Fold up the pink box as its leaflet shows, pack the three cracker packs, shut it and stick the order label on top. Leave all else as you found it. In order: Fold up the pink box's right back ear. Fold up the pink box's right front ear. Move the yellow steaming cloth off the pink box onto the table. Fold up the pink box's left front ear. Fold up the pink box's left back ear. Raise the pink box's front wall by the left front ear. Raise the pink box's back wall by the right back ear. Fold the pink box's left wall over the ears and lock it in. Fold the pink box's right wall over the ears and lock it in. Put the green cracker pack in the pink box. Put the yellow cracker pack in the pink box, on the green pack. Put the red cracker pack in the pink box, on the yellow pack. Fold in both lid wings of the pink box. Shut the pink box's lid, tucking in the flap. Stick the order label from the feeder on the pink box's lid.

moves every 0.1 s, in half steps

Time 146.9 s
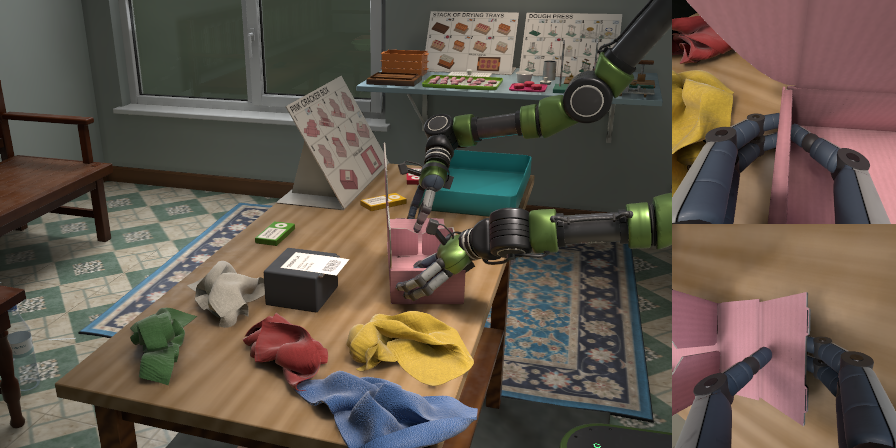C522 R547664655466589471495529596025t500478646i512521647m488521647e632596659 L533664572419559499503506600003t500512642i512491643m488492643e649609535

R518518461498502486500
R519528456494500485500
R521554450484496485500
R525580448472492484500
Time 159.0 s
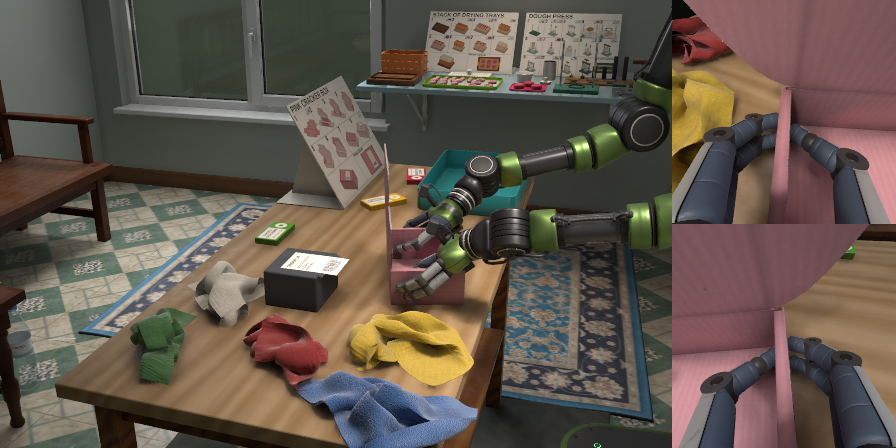C522 R535664624420560506505497600005t500488643i512511645m488511644e654607641 L533664572419559498503506600006t500512642i512489644m488490643e648609535

R501520498t500497500i500503500m500503500 L501504508t500503500i500497500m500497500
R503508500t500494500i500507500m500506500 L502496507t500506500i500494500m500494500
R507474498501498516500t500483502i500519500m500518501 L509468505t500512502i500486501m500485502
R514432498t500475503i500525501m500525502 L518438503t500512503i500487502m500486503
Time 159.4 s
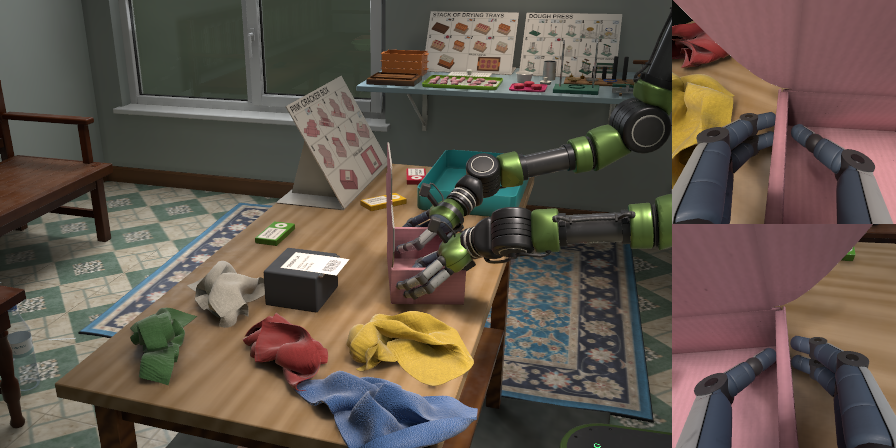C522 R536663624419559505505497600020t500481643i512519645m488518645e656607641 L534662572418557499504506600019t500518642i512482645m488483644e650610534

R528398499500500513500t500470502i500529501m500529502 L532408502t500509503
R542386504t500470501i500528501m500529501 L543394493502504501500t500505502
R546418533497508500500t500471500i500528500m500529500 L530400458503522502500t500503501
R538456565495514496500t500474501i500526500m500526500 L509412419508542503500
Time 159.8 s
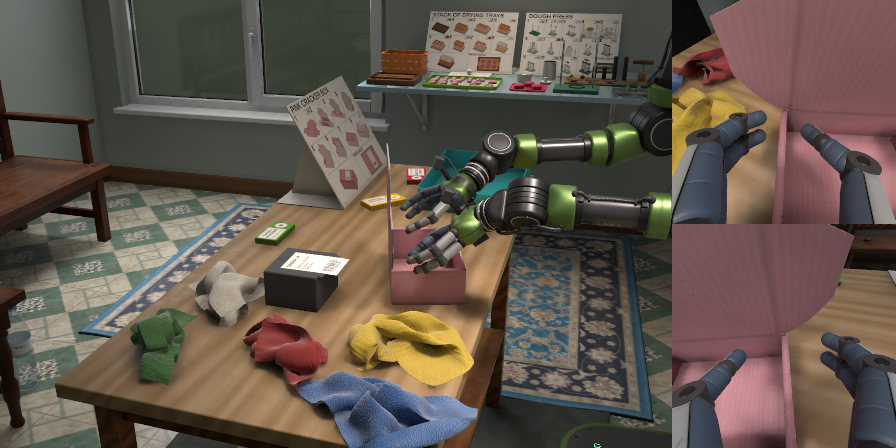C522 R542646625416555505505498600091t500445646i512553647m488553647e666609641 L539646571417556502506506600037t500528645i512473646m488473647e658609532

R530488596495520491500t500483500i500516500m500516500 L490424394510560507500m500499500
R526504614494522488500t500490499i500512499m500512499 L481430384513568510500t500501500
R526508621493524487500 L483440401511560511500
R531510624493524487500 L489458423508544509500
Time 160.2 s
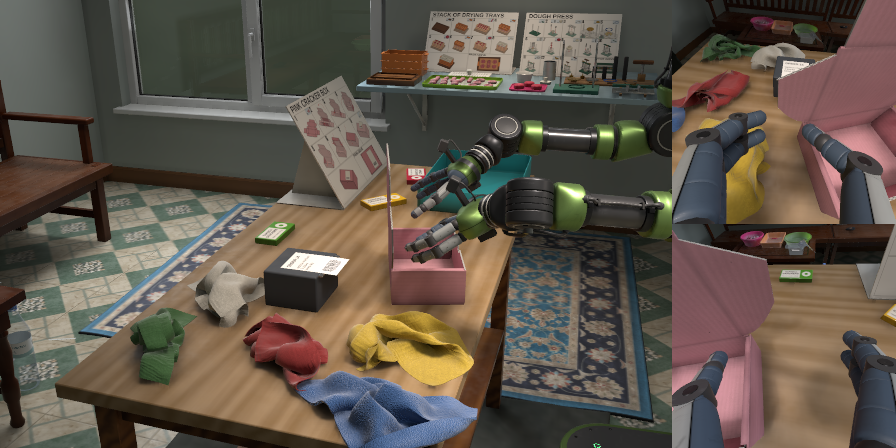C522 R547644640420559512515501599126t500427646i512572647m488572647e671609642 L538634555421553530536501593039t500529646i512472646m488472647e653609534

R529510626493526487500i500501500 L494478452505526504500
R531510627493526487500t500499500 L495494474502514501500
R529510626491526485500
R528510628491526485500
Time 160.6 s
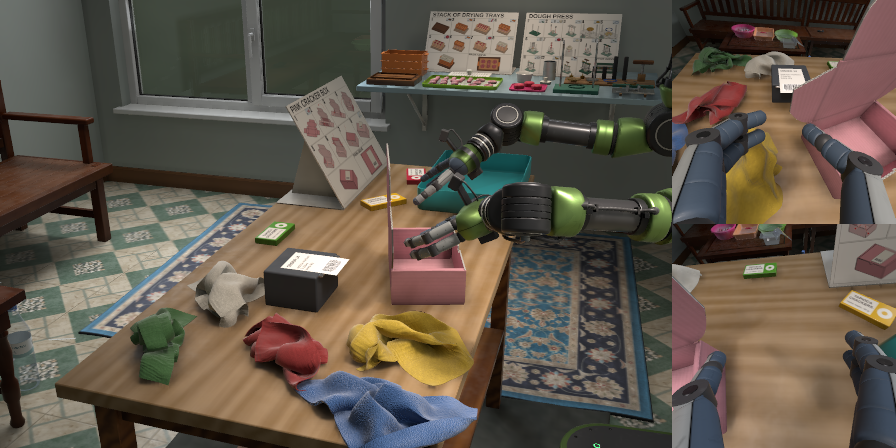C522 R552644659427565519528504596126t500425645i512574646m488574646e672609643 L538630550424550540547500588039t500529646i512472646m488472647e647609533

R528510628492526484500
R530510629494526485500
R530510629494526485500
R530510629493526487500
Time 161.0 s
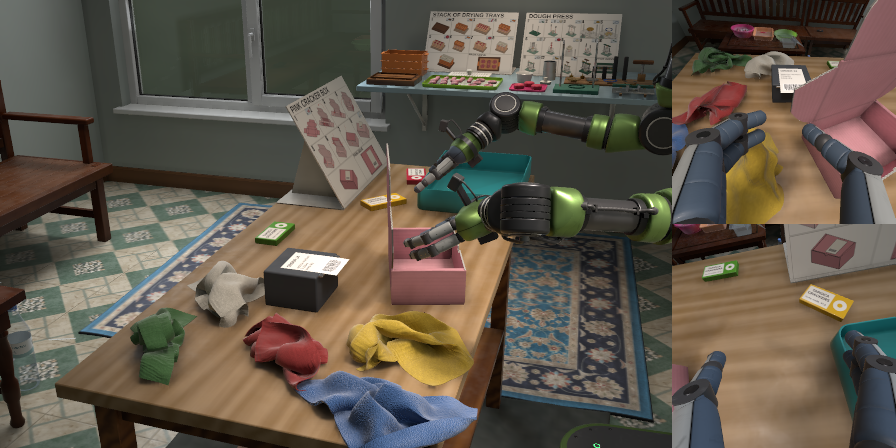C522 R557644678435571525541505591126t500425645i512573646m488574646e670609645 L537630550424550541547500588039t500529646i512472646m488472647e647609533

R528508630491526485500
R528508630491526485500
R528508630492526484500
R528508630492526484500
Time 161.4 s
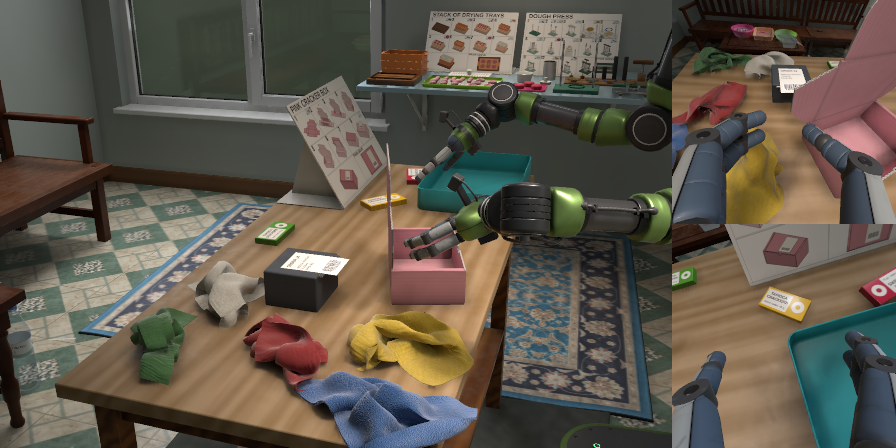C522 R562644697444577530553506585126t500425645i512573646m488574646e665608649 L537630550424550540547500588039t500529646i512472646m488472647e647609533

R530510632494526485500
R530510632493526487500
R529510633493526487500
R529508633491526485500
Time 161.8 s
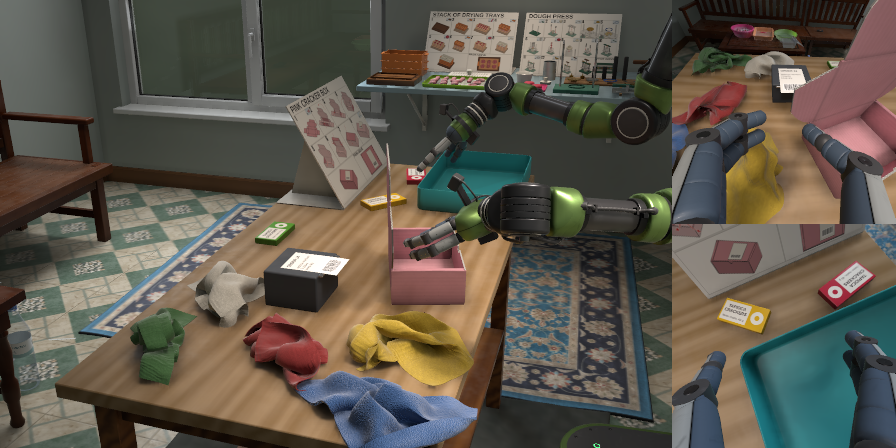C522 R568644716454582534564504577126t500425645i512573646m488574646e660607656 L537630550424550541547500588039t500529646i512472646m488472647e647609533

R528510635491526485500
R528514635491526485500
R528518630491524485500
R526518621491522485500
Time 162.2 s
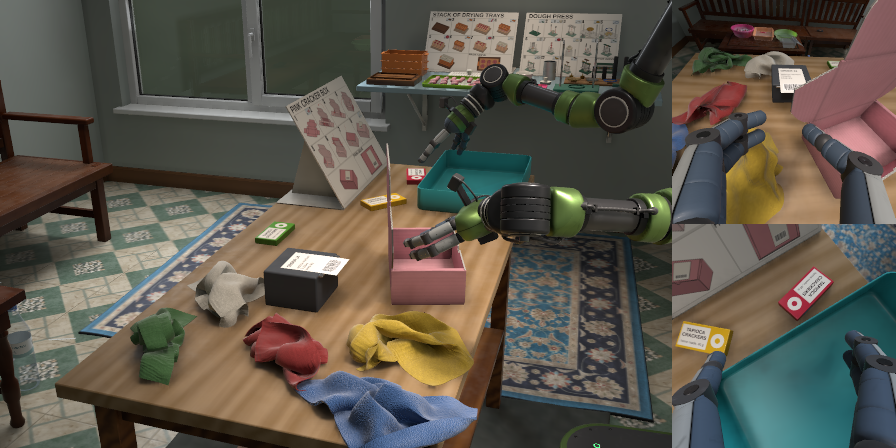C522 R573645735464586535574503568126t500425645i512573646m488574646e654603666 L537631550424550540547500588039t500529646i512472646m488472647e647609533

R521518597491518488500
R515518569495514491500
R509518545
hold
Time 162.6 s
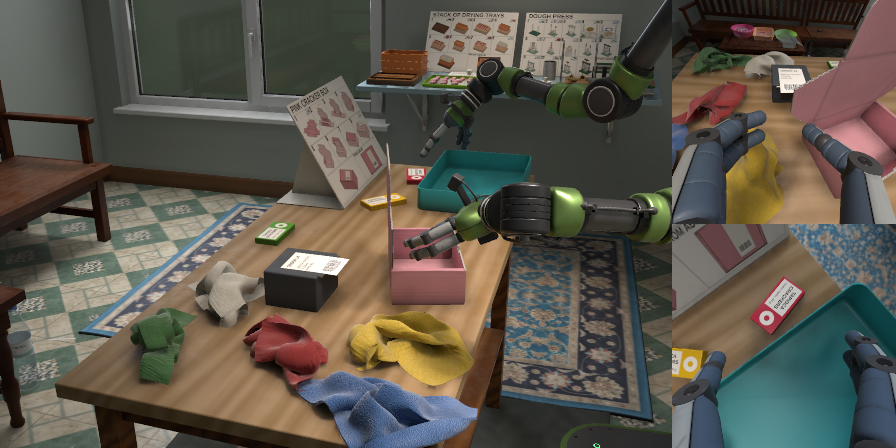C522 R576645747471589535579501562126t500425645i512573646m488574646e651600674 L537631550424551540547500588039t500529646i512472646m488472647e647609533

hold
hold
R497514508
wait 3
R498512506
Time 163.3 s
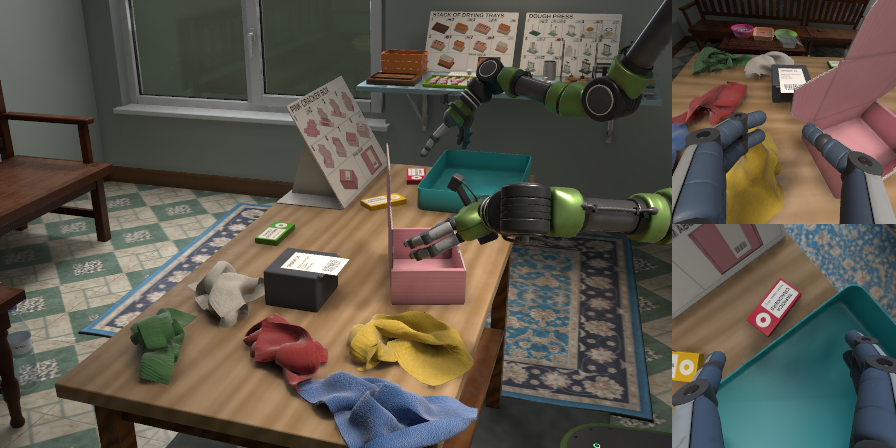C522 R576645748472589536579500561126t500425645i512573646m488574646e651599674 L537631550424551540547500588039t500529646i512472646m488472647e647609533

R497510508 L497508498
L497510498
R497510508
hold
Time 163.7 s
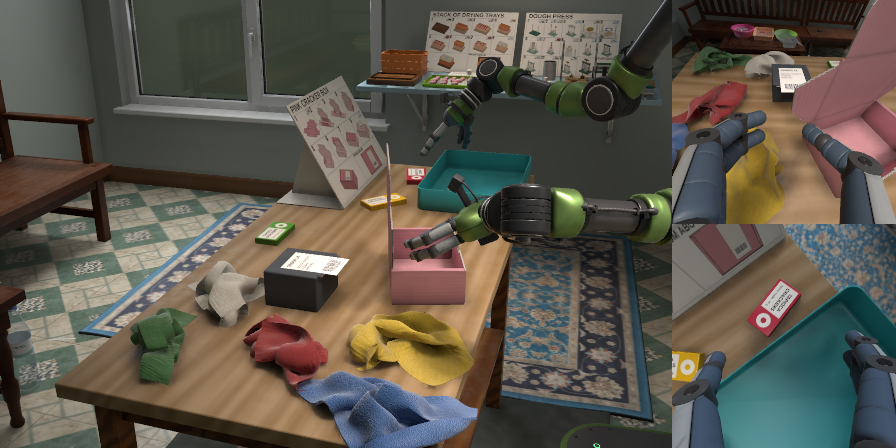C522 R576644748472589536579500561126t500425645i512573646m488574646e650599674 L537631549424550541547500588039t500529646i512472646m488472647e647609533

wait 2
R497514508
R497512508 B502499506
B505498518
B509497532
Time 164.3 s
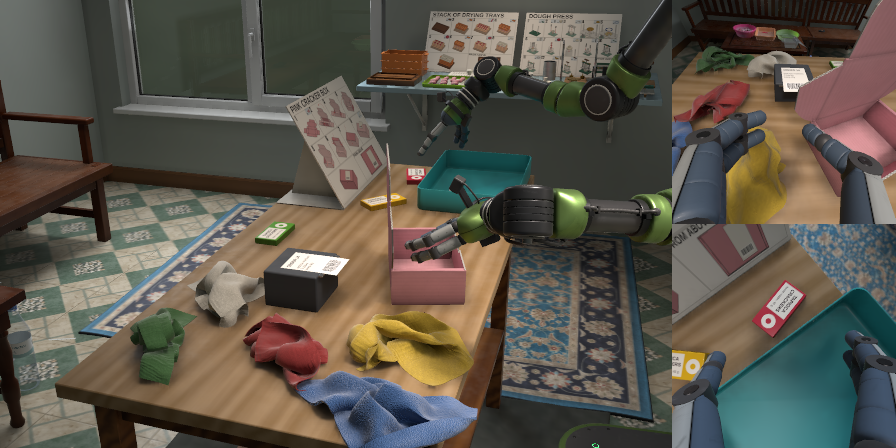C522 R574644748472589536579500562126t500425645i512573646m488574646e648599674 L538631548423550540546500589039t500529646i512472646m488472647e647609533

B512496545
B515495556
B518494566
R498520506 B520493573
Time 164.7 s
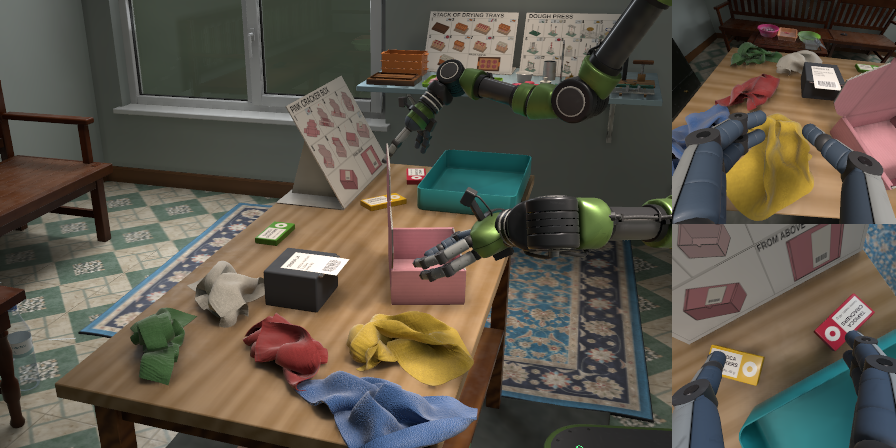C522 R543644731466589531568500574126t500425645i512573646m488574646e629599671 L539631528418551527531500595039t500529646i512472646m488472647e650609531

B521493577
B522493579
R498514506 B522493578
B520493574
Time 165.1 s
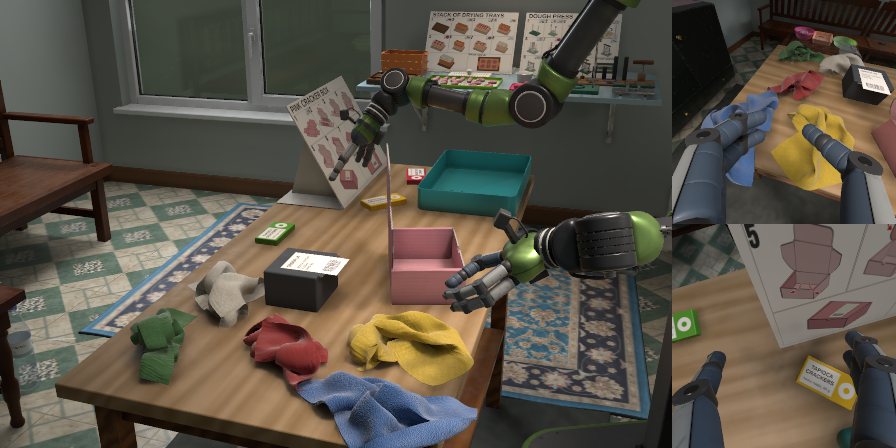C522 R505644700461589522550500587126t500425645i512573646m488574646e603599662 L547631501414551508509500600039t500529646i512472646m488472647e655609530

L499502504 B518494568
B516494559
B513495549
L500498507 B509497536
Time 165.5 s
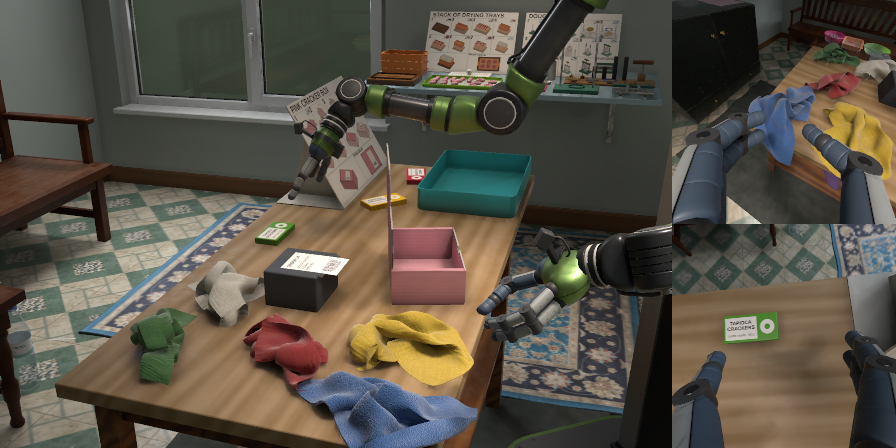C522 R481644670457589515534500594126t500425645i512573646m488574646e584599651 L557632482414551493492500600039t500529646i512472646m488472647e660609531

B505499521
hold
hold
R499510514
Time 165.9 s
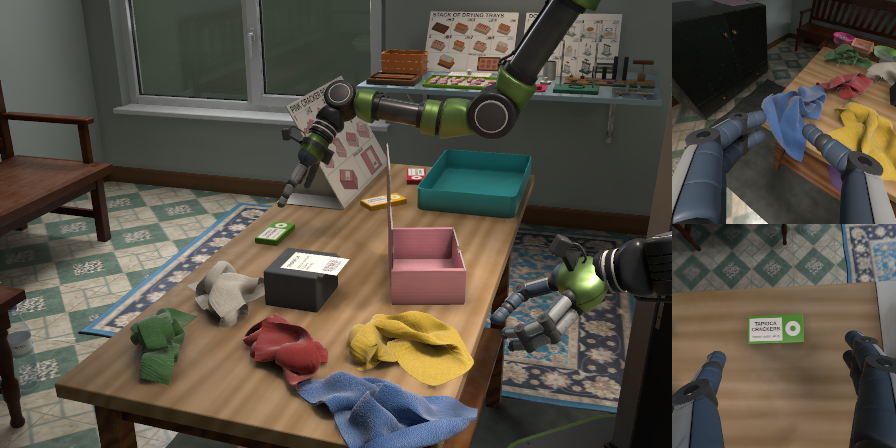C522 R477644663457589514530500595126t500425645i512573646m488574646e582599649 L560632477414551490488500599039t500529646i512472646m488472647e664609533

R495508509
R491510505
R490514500
hold
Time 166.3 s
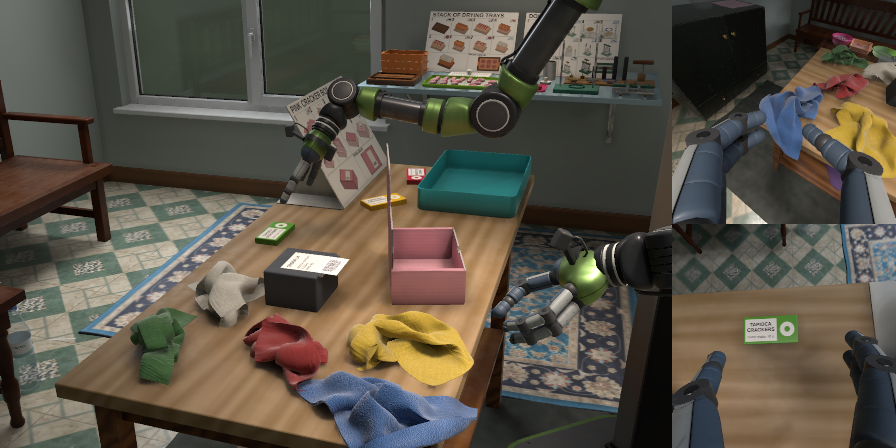C522 R478643666456589513531501595126t500425645i512573646m488574646e582599649 L560631479414550489488500599039t500529646i512472646m488472647e664609534

R494518495
hold
hold
hold
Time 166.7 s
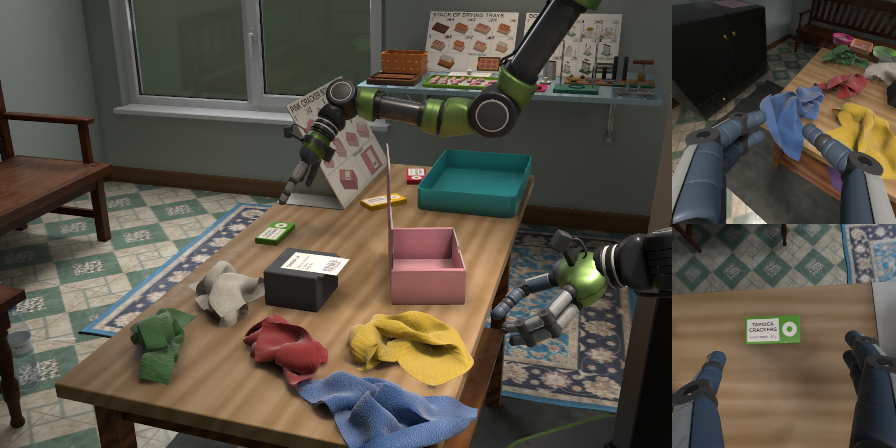C522 R477644665457589513530501595126t500425645i512573646m488574646e581599649 L560631479414550489488500599039t500529646i512472646m488472647e664609534

R493516502
hold
hold
R474542498500502497500 L496500505500500500500
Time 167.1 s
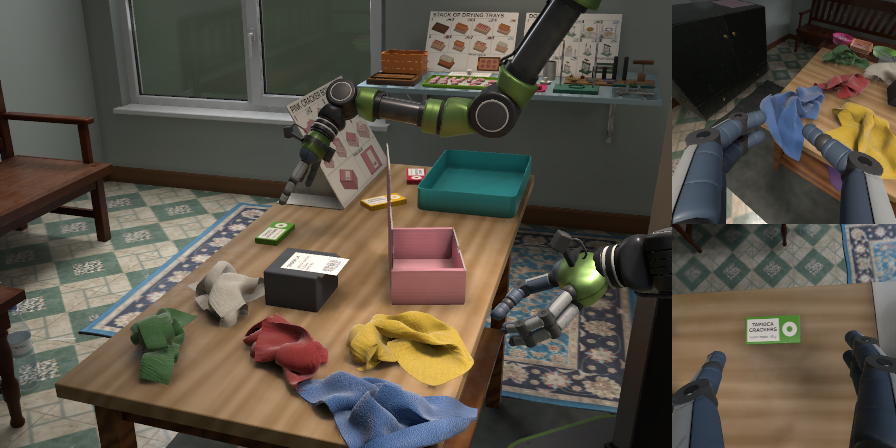C522 R477644665457589513530501595126t500425645i512573646m488574646e581599649 L560631479414550489488500599039t500529646i512472646m488472647e664609534

R455568490499506494500
R437594484498508493500
R437608480499510492500
R455596483 L494504501
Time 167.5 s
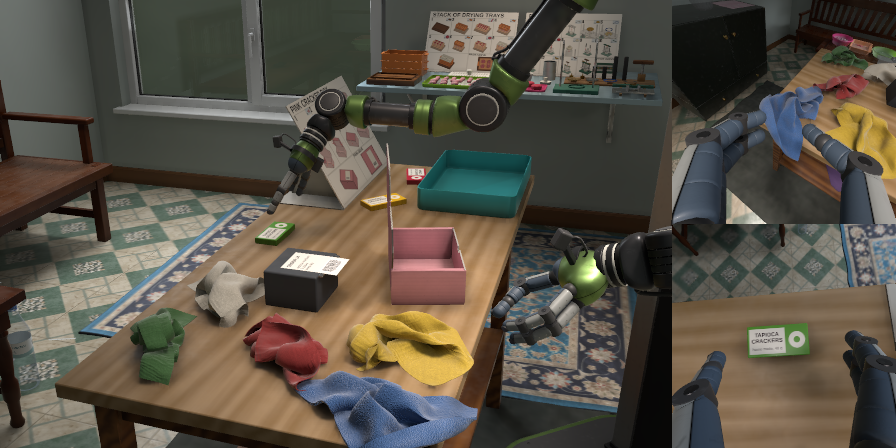C522 R469650663457589515534500594126t500425645i512573646m488574646e574596650 L560631479414550489488500599039t500529646i512472646m488472647e664609534

R479580489497504490500
R498562493
hold
R510550497497500490500
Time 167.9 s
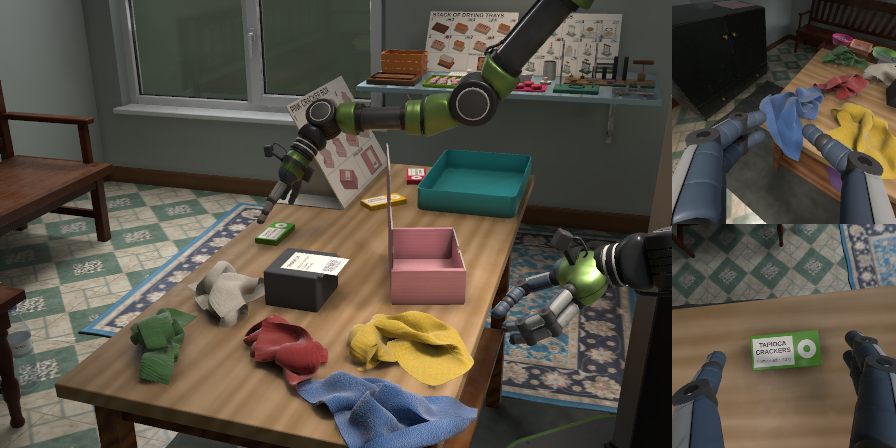C522 R466654662458589516536500593126t500425645i512573646m488574646e571593650 L560631479414550489488500599039t500529646i512472646m488472647e664609534

hold
R510554497
R513584500
R522620501495500486500
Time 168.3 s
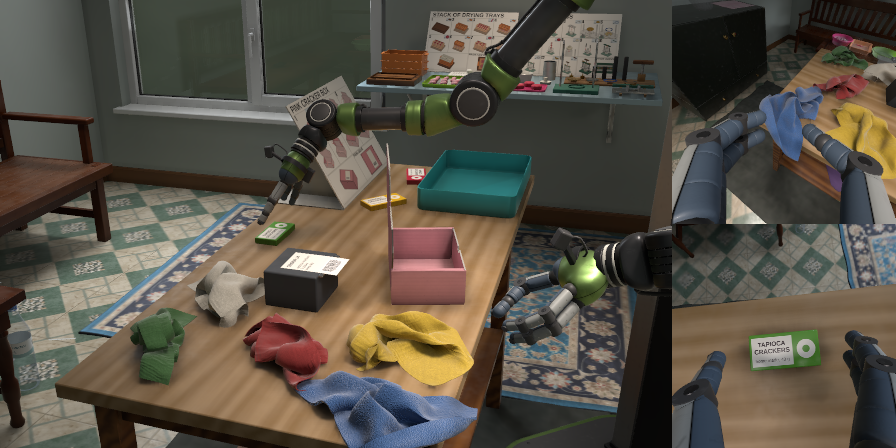C522 R466655662458589516536500593126t500425645i512573646m488574646e571593650 L560631479414550489488500599039t500529646i512472646m488472647e664609534

R526640500
R531646496495500484500
R535636491
R536622490493500482500
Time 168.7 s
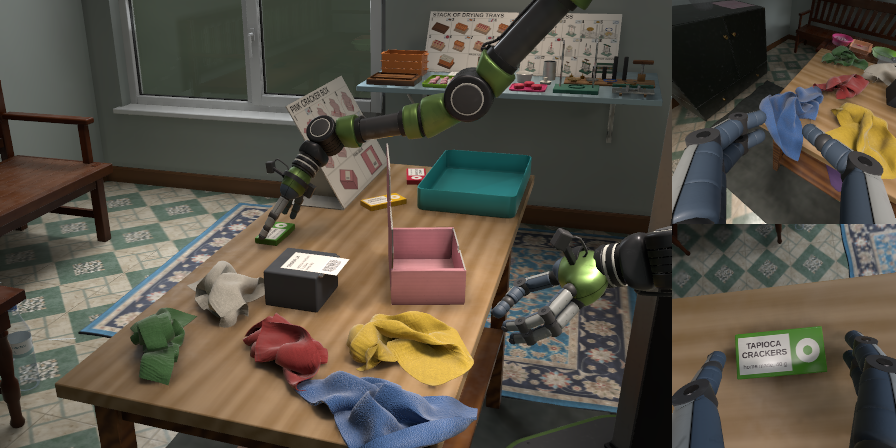C522 R466665663457589517536500593126t500425645i512573646m488574646e567591651 L560631479414550489488500599039t500529646i512472646m488472647e664609534

R537608488
hold
hold
R537586488495498481500
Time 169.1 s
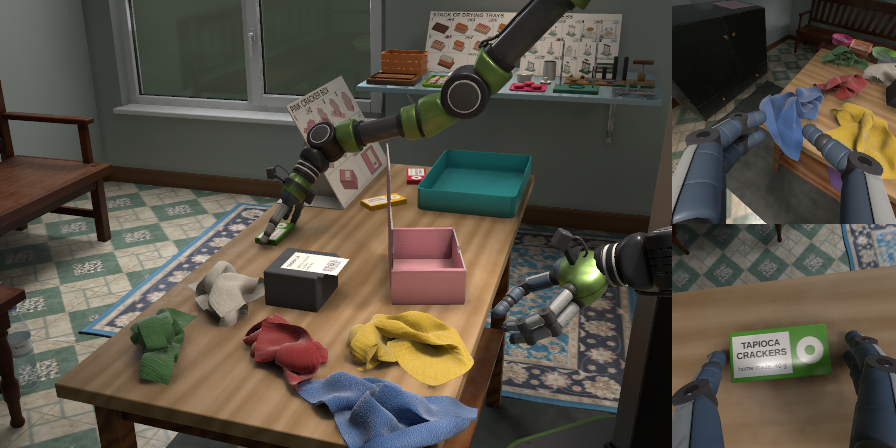C522 R466668663457589516536500593126t500425645i512573646m488574646e566590652 L560631479414550489488500599039t500529646i512472646m488472647e664609534

hold
hold
R534586488t500504500i500495500m500495500
R534588488t500505500m500494500
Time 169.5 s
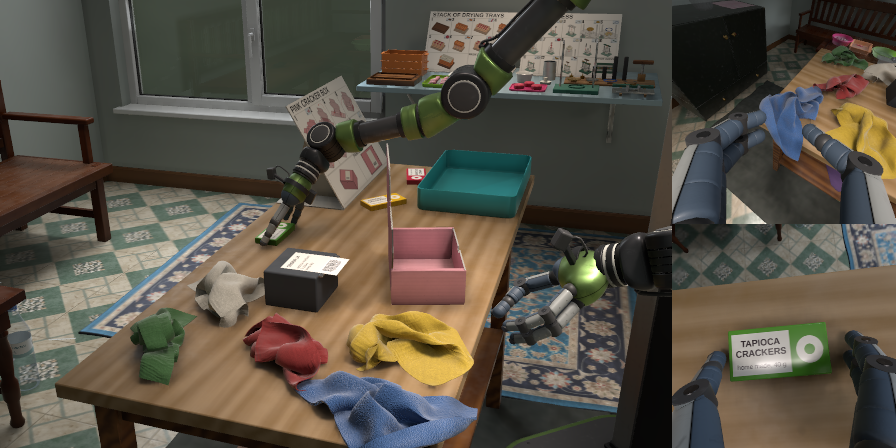C522 R466668663458589517536500593126t500426646i512572647m488573646e566590652 L560631479414550489488500599039t500529646i512472646m488472647e664609534

R534590488t500505500i500495500
Rt500505500i500495500m500493501
Rt500505500i500495500m500491502
Rt500505500i500495500m500491502
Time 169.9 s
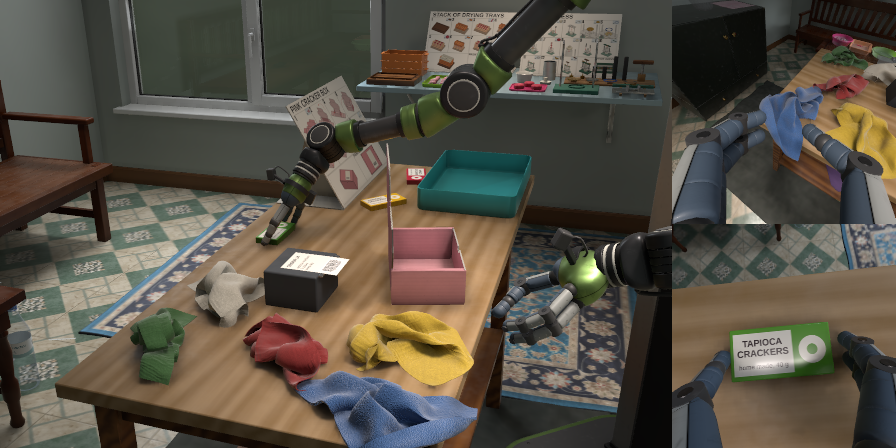C522 R466668663458589517536499593118t500433646i512565647m488572645e565589652 L560631479414550489488500599039t500529646i512472646m488472647e664609534

Rt500505500i500496500m500490502
Rt500505500i500496500
Rt500505500i500496500m500490502
Rt500499500i500501500m500490502
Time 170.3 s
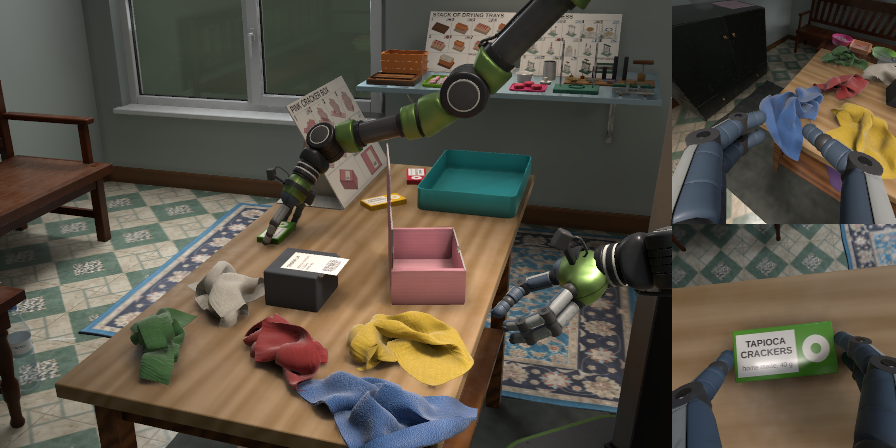C522 R466668663458589518536498593111t500438645i512562647m488571644e565589651 L560631479414550489488500599039t500529646i512472646m488472647e664609534

Rm500489502
hold
Ri500499500m500489502
Ri500499500m500489502
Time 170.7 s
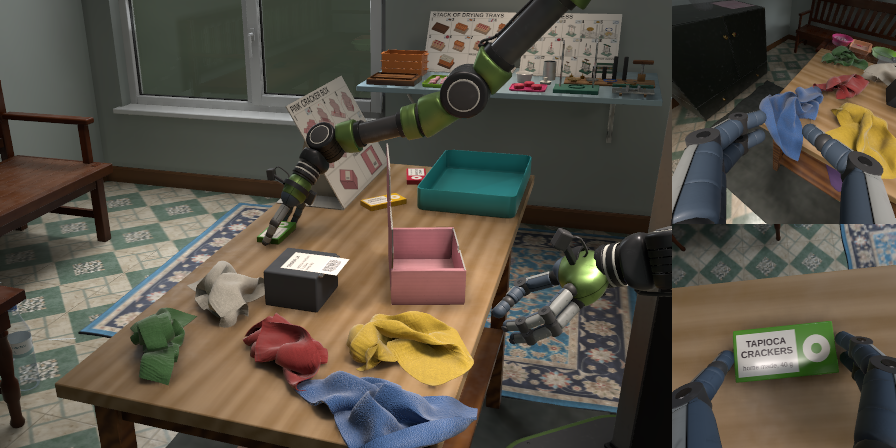C522 R466668663458589518536498593113t500436645i512563647m488569644e565589651 L560631479414550489488500599039t500529646i512472646m488472647e664609534

Rm500489502
Rm500489502
Rm500488503
hold
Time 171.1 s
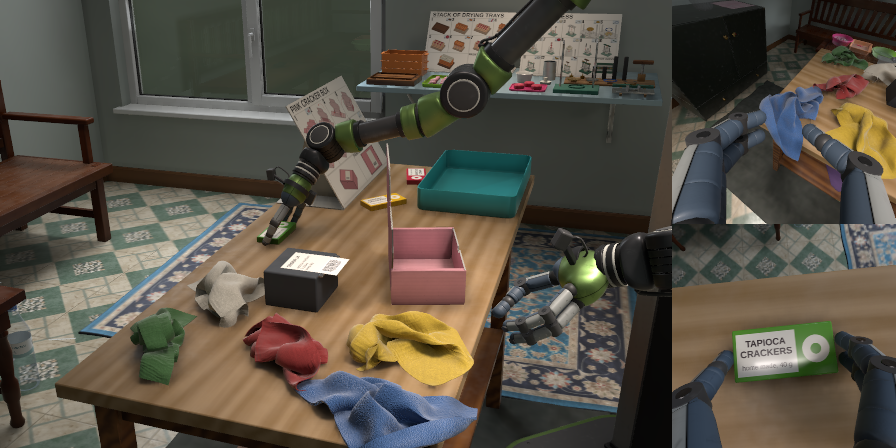C522 R466668663458589518536498593112t500436645i512562647m488568644e565589651 L560631479414550489488500599039t500529646i512472646m488472647e664609534

hold
R534588488t500504501i500497501m500491503
Rt500508501i500494501m500487503
Rt500512502i500491502m500484504
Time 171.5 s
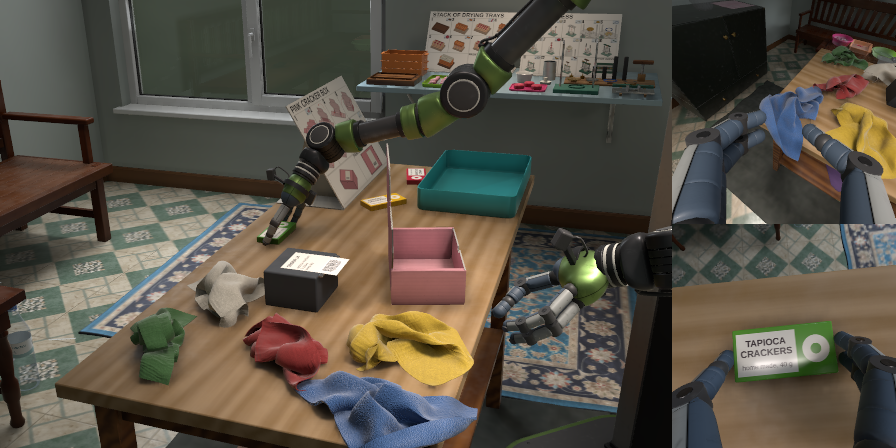C522 R466668663459589518536498593110t500438646i512562647m488568644e565589651 L560631479414550489488500599039t500529646i512472646m488472647e664609534

R534586488t500510501
R534584488i500490501
R531584489i500489501
R531584489i500487501
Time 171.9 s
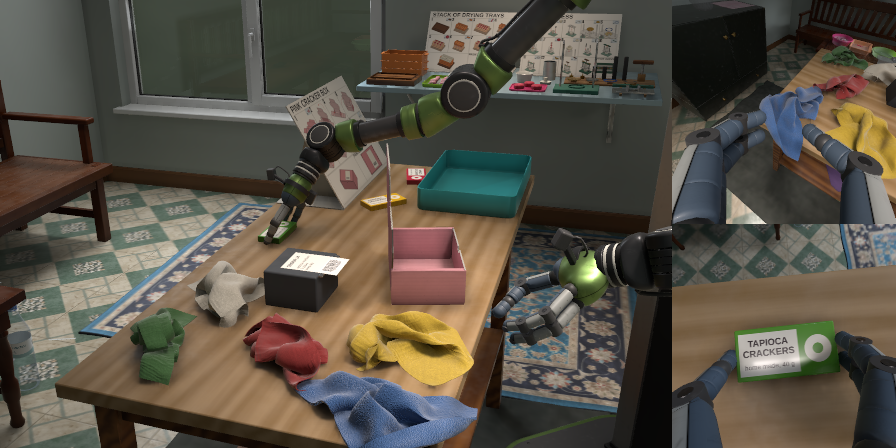C522 R467668663459589518536498593106t500441646i512563647m488566645e566589651 L560631479414550489488500599039t500529646i512472646m488472647e664609534

Rm500485503
hold
hold
hold
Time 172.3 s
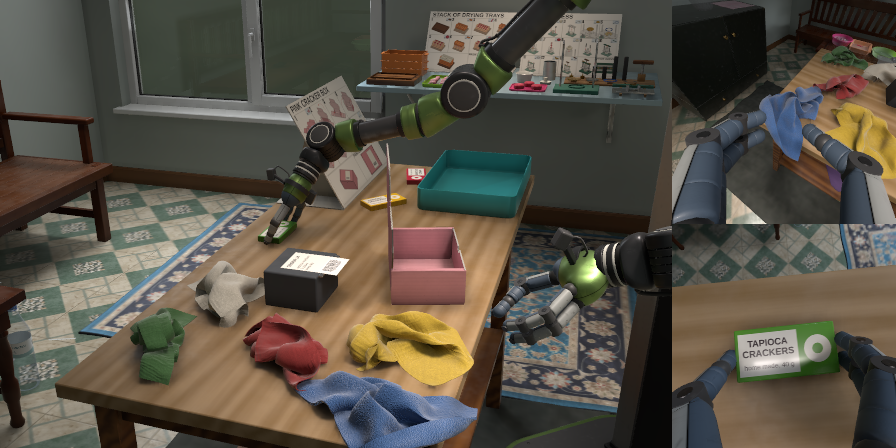C522 R467668663459589518536498593106t500441646i512562646m488565645e566589651 L560631479414550489488500599039t500529646i512472646m488472647e664609534

R530582488
R530578488
R529576489
R530576490
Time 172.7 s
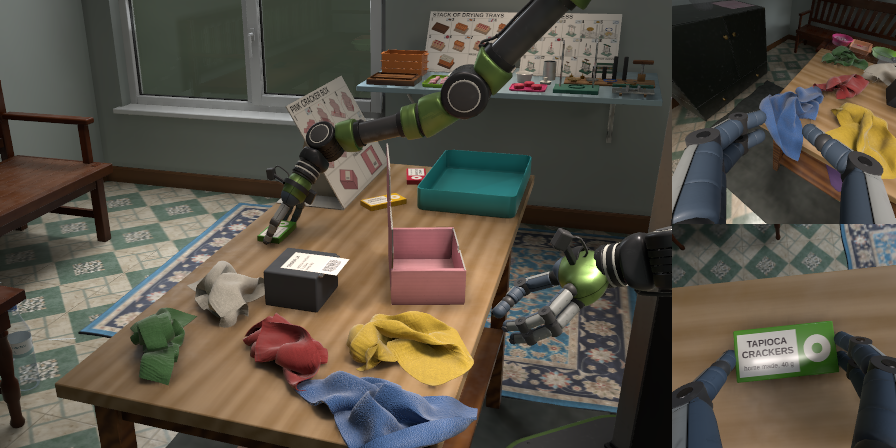C522 R466668663459589518536498593105t500440646i512561646m488562646e566590651 L560631479414550489488500599039t500529646i512472646m488472647e664609534

R529574492491500485500t500509501m500490501
R532574492
R530566490494500485500
R526554492
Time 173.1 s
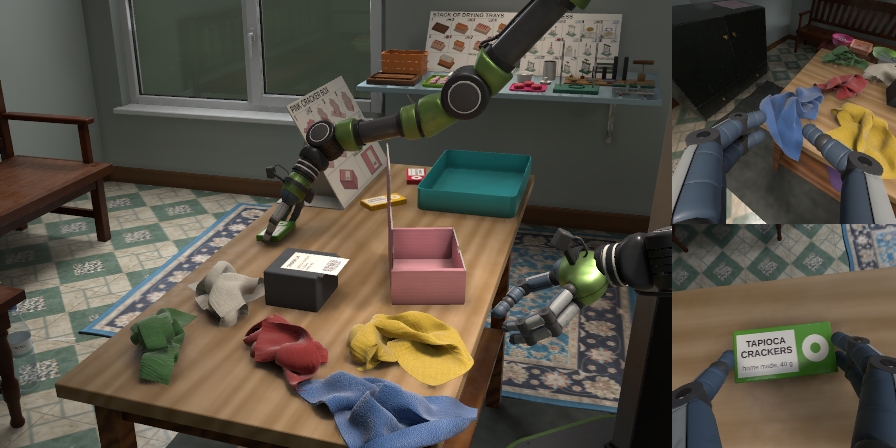C522 R466667663458589517536500593103t500439646i512559647m488561646e566590651 L560631479414550489488500599039t500529646i512472646m488472647e664609534

R519528495494500488500
R514500495496500489500t500511502i500495501
R507470498496500492500t500513501m500487501
R505446491498498493500
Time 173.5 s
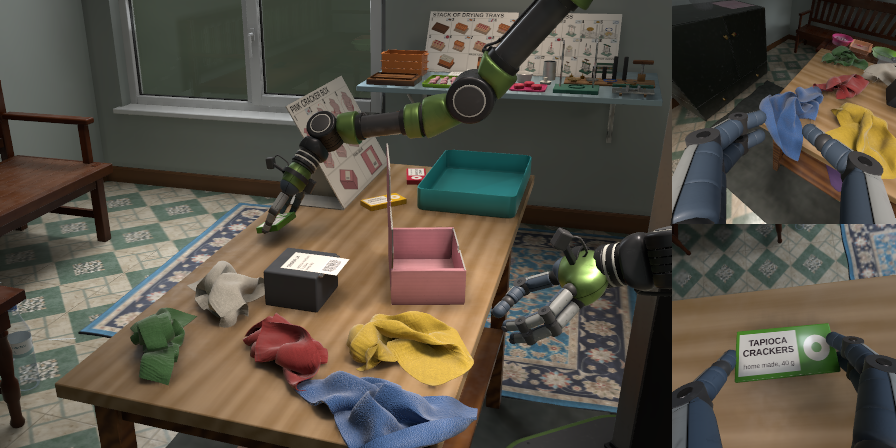C522 R466660663458589516536500593099t500441646i512554647m488563646e569592651 L560631479414550489488500599039t500529646i512472646m488472647e664609534

R500428454499498494500
R501420410500498497500t500510501i500496500m500485502
R503412374500498500500
R511416355
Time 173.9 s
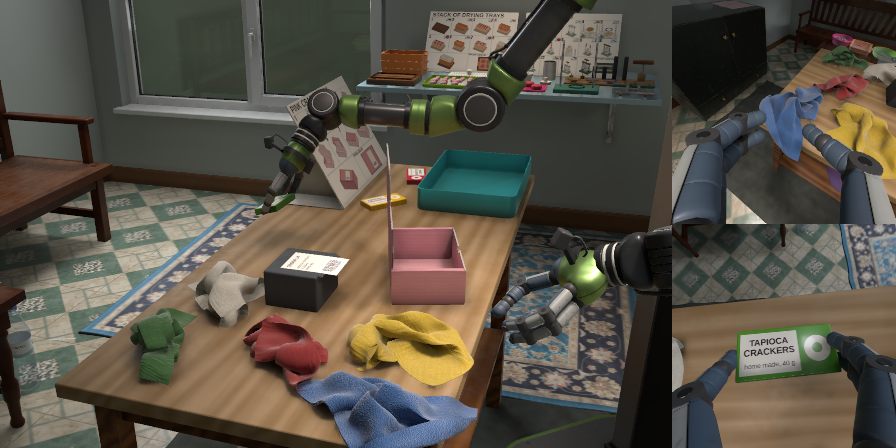C522 R467646653458589516535500594098t500443646i512554647m488563645e574596646 L560631479414550489488500599039t500529646i512472646m488472647e664609534

R516418348
R520418346500498500500
R525422345500496500500
R533426346
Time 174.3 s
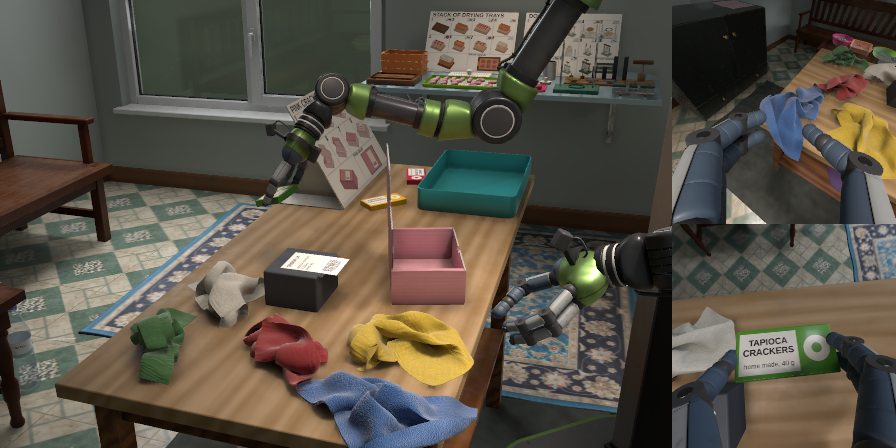C522 R471632630458589516535500594098t500443646i512554647m488562646e579600637 L560631479414550489488500599039t500529646i512472646m488472647e664609534

R537428347500494500500
R544430347500494500500
R549432348500492500500
R554434347500492500500
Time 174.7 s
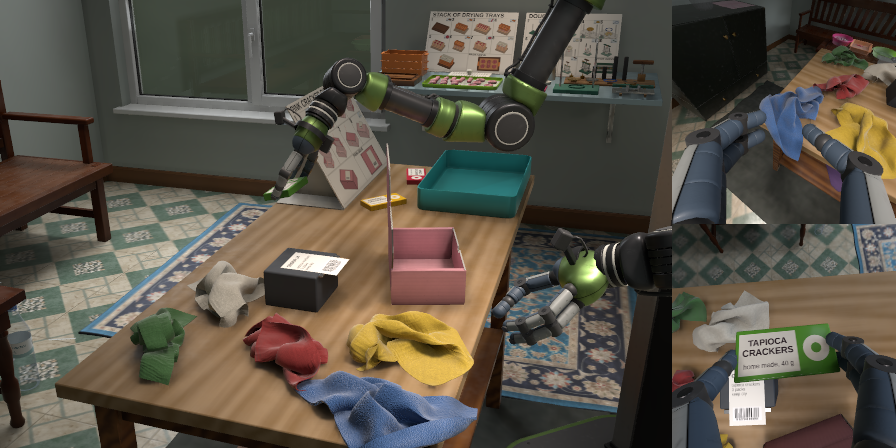C522 R478621607457589515532499595097t500443646i512553647m488562646e583601630 L560631479414550489488500599039t500529646i512472646m488472647e664609534

R560438349500492497500
R569440351500490497500
R577444354500490497500
R584448358500488500500
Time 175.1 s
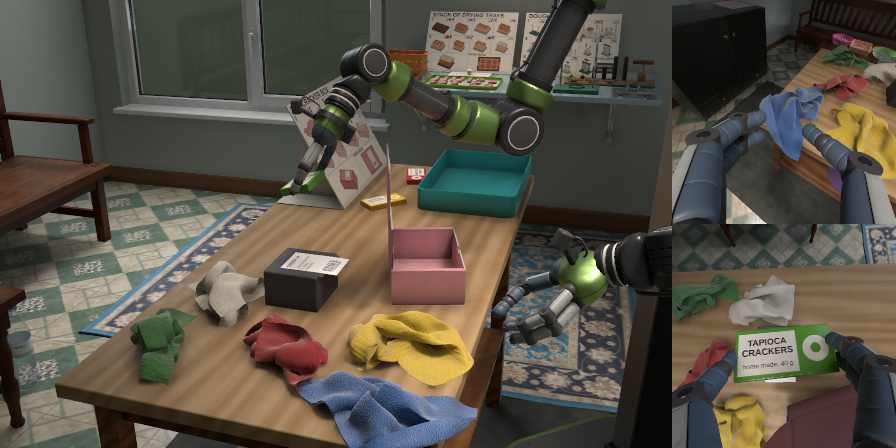C522 R488610584457589513528499596097t500443646i512553647m488561646e585601623 L560631479414550489488500599039t500529646i512472646m488472647e664609534

R592454361500488500500
R602462367500486500500
R615472377501486498500
R627484391501484498500m500488501
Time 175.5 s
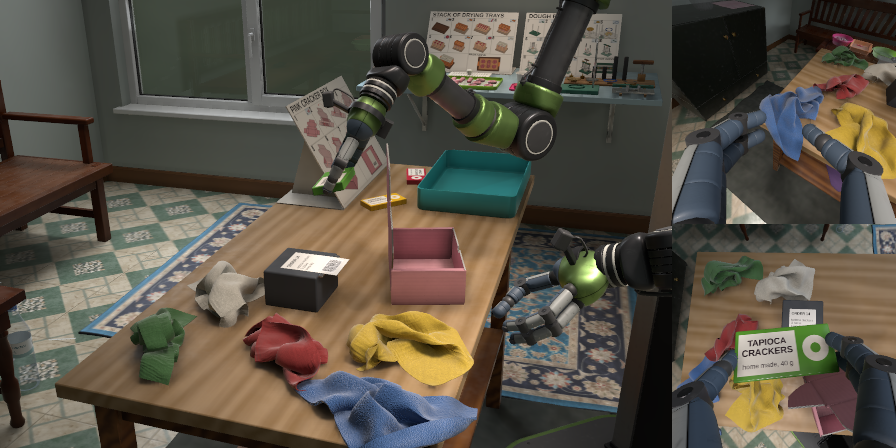C522 R504603563456589511522499598097t500443646i512553647m488561646e589602617 L560631479414550489488500599039t500529646i512472646m488472647e664609534

R637504416498484499500
R644524447498482499500
R640550489498484499500
R629572529500484500500
